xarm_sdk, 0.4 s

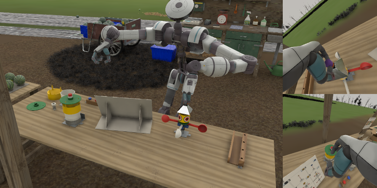R 829 -216 454, 21 30 -93, 82 -57 0, 20, tips 24 30 133, 25 87 135, 8 54 93. L 665 419 267, -2 0 -100, -92 -38 2, 13, tips 25 -34 133, 26 -80 135, 9 -54 89. Base. Camera 2068 1058 1085, -72 -53 -45, -60 80 1
right.set_servo_cartesian([828.8, -215.9, 453.6, -180.0, -21.7, 55.1])
right.set_gripper_position(144)
right.move_thumb(24.1, 29.8, 133.1)
right.move_index(25.2, 86.6, 135.2)
right.move_middle(8.4, 54.1, 92.7)
left.set_servo_cartesian([664.7, 419.0, 267.2, 179.0, 0.6, -67.4])
left.set_gripper_position(91)
left.move_thumb(24.6, -33.9, 132.8)
left.move_index(26.0, -80.5, 134.7)
left.move_middle(8.7, -53.7, 88.5)
base.move(0.0, 0.0, 0.0)

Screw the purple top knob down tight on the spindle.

right.set_servo_cartesian([829.4, -215.9, 453.2, -180.0, -21.5, 55.0])
right.set_gripper_position(147)
right.move_thumb(24.4, 30.0, 133.1)
right.move_index(25.1, 86.6, 135.3)
right.move_middle(8.4, 54.1, 92.0)
left.set_servo_cartesian([667.1, 418.3, 268.5, 179.6, -0.9, -105.8])
left.set_gripper_position(0)
left.move_thumb(24.6, -39.6, 130.7)
left.move_index(27.0, -73.5, 132.5)
left.move_middle(8.8, -53.9, 81.8)
base.move(0.1, 0.1, 0.0)
